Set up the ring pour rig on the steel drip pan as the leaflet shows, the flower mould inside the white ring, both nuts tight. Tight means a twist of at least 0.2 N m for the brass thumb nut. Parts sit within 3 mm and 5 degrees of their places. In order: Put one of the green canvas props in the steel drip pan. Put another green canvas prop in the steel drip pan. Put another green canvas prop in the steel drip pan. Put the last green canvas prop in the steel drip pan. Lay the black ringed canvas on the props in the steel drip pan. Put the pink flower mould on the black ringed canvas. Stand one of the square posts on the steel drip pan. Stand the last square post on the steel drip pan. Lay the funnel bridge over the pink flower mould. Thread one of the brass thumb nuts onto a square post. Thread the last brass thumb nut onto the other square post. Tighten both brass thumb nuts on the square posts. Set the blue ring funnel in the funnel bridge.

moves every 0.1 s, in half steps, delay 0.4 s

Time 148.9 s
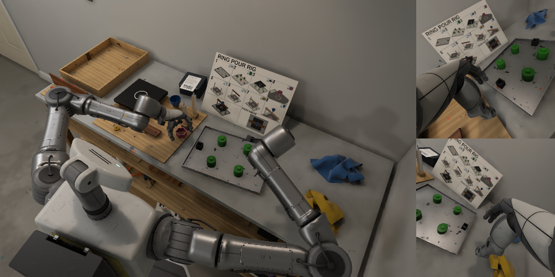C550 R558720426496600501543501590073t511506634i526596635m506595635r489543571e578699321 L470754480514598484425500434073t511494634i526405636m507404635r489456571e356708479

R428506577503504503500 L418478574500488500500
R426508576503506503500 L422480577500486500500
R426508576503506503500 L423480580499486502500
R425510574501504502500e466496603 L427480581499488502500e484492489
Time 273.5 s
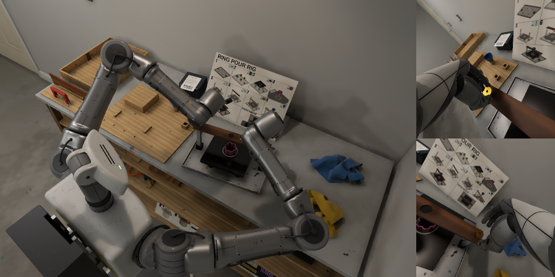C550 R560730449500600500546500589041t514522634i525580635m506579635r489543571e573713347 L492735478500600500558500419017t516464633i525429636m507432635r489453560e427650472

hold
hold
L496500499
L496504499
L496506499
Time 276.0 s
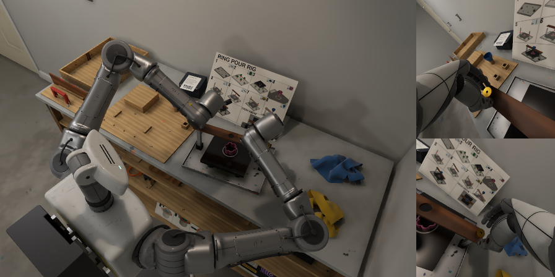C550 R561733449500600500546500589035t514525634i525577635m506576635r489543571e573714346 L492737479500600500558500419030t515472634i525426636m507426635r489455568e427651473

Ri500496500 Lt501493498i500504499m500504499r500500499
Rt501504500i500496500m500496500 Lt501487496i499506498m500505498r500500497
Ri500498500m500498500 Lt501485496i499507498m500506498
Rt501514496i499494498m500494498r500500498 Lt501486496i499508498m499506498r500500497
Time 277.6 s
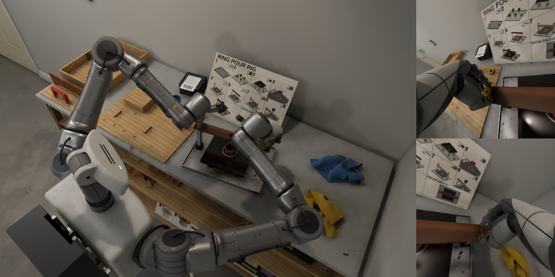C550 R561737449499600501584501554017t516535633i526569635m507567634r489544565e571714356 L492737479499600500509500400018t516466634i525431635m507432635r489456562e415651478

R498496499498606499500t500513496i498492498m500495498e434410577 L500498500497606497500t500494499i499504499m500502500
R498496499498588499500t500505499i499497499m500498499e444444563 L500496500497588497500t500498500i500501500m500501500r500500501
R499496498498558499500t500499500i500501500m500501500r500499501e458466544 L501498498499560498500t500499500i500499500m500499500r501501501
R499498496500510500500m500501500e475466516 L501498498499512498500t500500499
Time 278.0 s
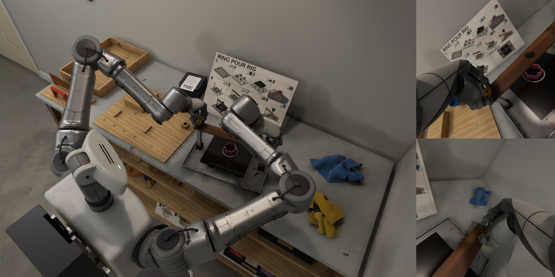C550 R561737450499600501597501474016t516535633i526568635m506566634r489545561e563689371 L492737479498600501433499426017t516465634i526431636m507433635r489454561e394657487

R497498497500464500500i500501500m500501500e486456490 L499498498499464498500i500499500m500498500
R497496495500426500500t500500499i500501500m500501500e491440466 L499498496500426500500t500501500i500499500
R499498496500402500500t500498500i500503500m500504500e509452440 L499498496500402500500t500503500i500497500m500497500
R502498494500392500500t499497500i500503500m500504500 L502498494500392500500t499506500i500495500m500495500r500501502
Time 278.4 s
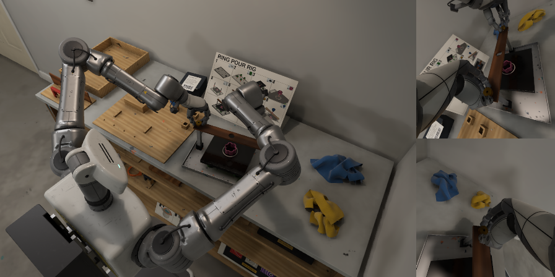C550 R561737450500600500562500421018t516534634i526569635m506567634r489545561e552675383 L492737479499600501402499481019t516467635i526430636m507433635r489454561e383660489

R501498496502388501500 L504498495502388501500i500497500r500501506
R501500496502390501500t499497500m500502500r500499505 L504498495504390501500r500502507e616464459
R501500498502390501500t500500501i499498500m501500501r500499510 L502498494503390503500t500497500i500504499m500502500r500501508
R499498498502390501500t500503501i499495500m501497501 L499498496501388502500t501495500i500507499m500505500e613476447
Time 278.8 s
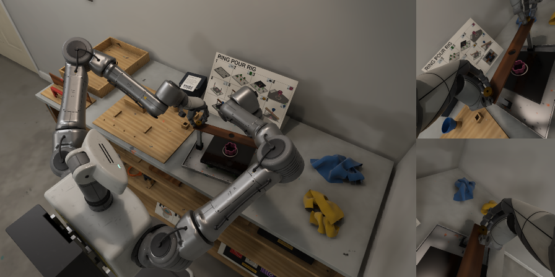C550 R560737450500600500591500458021t516533633i526571635m506569634r489544562e551663375 L491737480500600499421499438022t515468634i526428636m507431635r490455561e388659488

R499496498502394501500r500500505 L499498498501394502500
R498496499502412501500t501504500i500495500m500495500 L498496499501414502500t501496500i500504500m500504500
R498498501504440501500t501507498i500497499m500497499r500500499 L498498499501440504500t501492498i499502499m500503499r500500499
R498498501504488501500t501514496i499494498m500494497r500500497 L496500501501488502500t502481494i498508498m500508497r500500497
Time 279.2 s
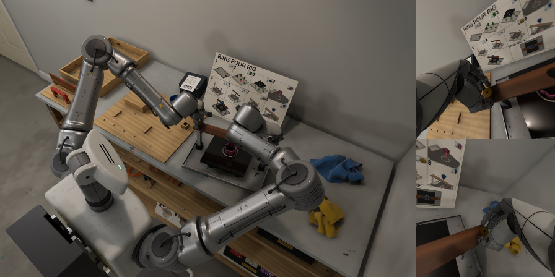C550 R561737450500600499592500539027t515529634i526573635m506572635r489543566e561666355 L492737479501600499492499400030t515473634i526426636m507427635r490457569e410652481

R498496499502536501500t501516495i499494498m500494497 L496500499502536501500t503473490i498512496m499512495
R494496500499574502500t501513496r500500497e486484554 L494498498500574500500t502477492m499510495r500500497e452502523
R494496500500598500500t501515496i499493498m499493498r500500497 L494498500500598500500t501479493i498513496m499510496r500500497
R496496501501608498500t501514496r500500497e467476599 L496498501500608500500t501481494m500509496r500500497
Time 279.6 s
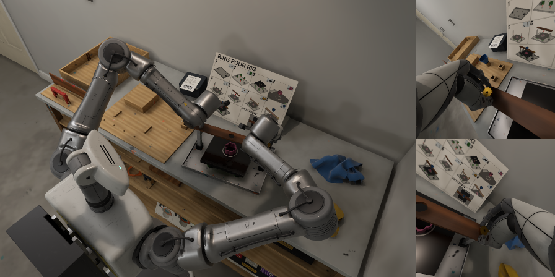C550 R561737449501600499551500586020t516532634i526568635m507569636r489543571e565671341 L492737479501600500554499416020t516468634i526432635m507432635r490457571e425651474

R496496501501610498500t501514496r500500497 L496498501498610499500t501483494i498511496m500507497r500500497
R498496501498610499500t501513496r500501497 L498498499499610498500t500485495i498510497m500506498r500500497e393536546
R498496501498610499500t501512496m500494497r500501497 L498498499499610498500t500487496i499508498m500505498r500499497
R496498501496610499500t500511497i499494499m500495498r500501497e441488604 L498498499499610498500t500487496m500504498r500499497
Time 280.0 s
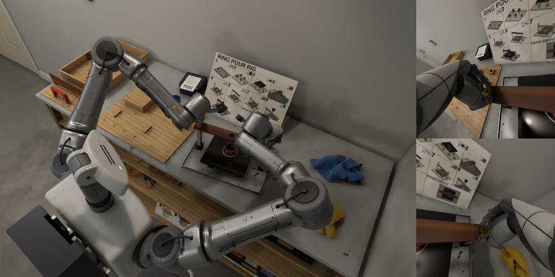C550 R561737449499600500585501553018t516534634i526568635m507569635r489543567e563668350 L492737479500600500509500400016t516465633i526431635m506434634r490456567e415651478

R496498499496606499500t500508498i499496499m500496499e421466600 L498498499499606498500t500491497i499506498m500503498
R498496499498588499500t500503500i500499500m500499500r500500501e429472581 L498498499499588498500t500497499i499502499m500501499r500501501
R499496498498560499500t500501500i500501500m500501500 L498498499499560498500t500501500i499500500m500500501r500501502
R501496496498512499500t500500499 L501496496499510498500i500499500m500499500
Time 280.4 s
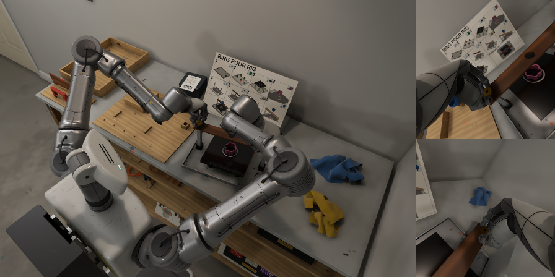C550 R561737449499600502597501474018t516534634i526568635m506568635r489544563e555665370 L492737479499600500433499426016t516465633i525431635m506434634r490456564e394658487

R501498496500464500500i500501500m500501500 L503496497499464498500t500501500m500499500e513498499
R499498496500426500500t500499500i500501500m500501500 L501498496500426500500i500499500m500499500
R499498496501402498500t500497500i500503500m500503500e533486437 L500498494500402500500t500503500i500497500m500497500
R499498496502392499500t499496500i500505499m500504500 L502498494500392500500t499504500i500496500m500496500
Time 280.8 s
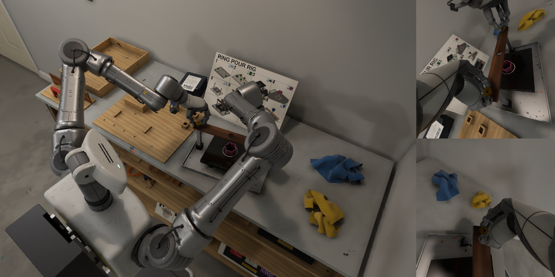C550 R560737450500600501562500421020t516533635i526569635m506569635r489544563e542660385 L491737480499600501402499481018t516466633i525430635m506433634r490456563e382661489

R499498496502390501500i500503500r500499502e547500409 L502498494502390501500e605464468
R501498496500390500500t500497500r500499504 L501498496501390502500i500499500m500497500r500500503
R501498496502390501500t500502500m500498500r500499508 L501498496501390502500t500499500i500501500m501500501r500500507e614468450
R501500498501390502500t501504500i500496500m500495500r500500506e545528401 L501498496503390503500t501496501i500504500m501503501
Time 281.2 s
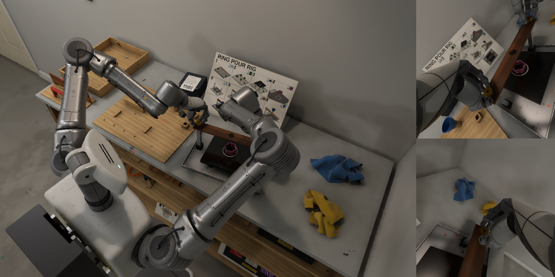C550 R560737450500600500591500458023t515532634i526571635m506571635r489545563e547657376 L491737480500600499422500438022t516468634i525428635m506432635r490456564e389659489

R499500498501394502500i500495500 L499498498503394505500
R499496498504412501500t501503500i500495500m500495500 L499498498501414502500t501496500i500504500m500504500
R498496499504440501500t500499500i499500500m500499500 L498500499501440502500i500504500
R498496501502488501500t501511497i499495498m500495498r500500498e502502494 L496498499501488502500t500494499i500502500m500503499
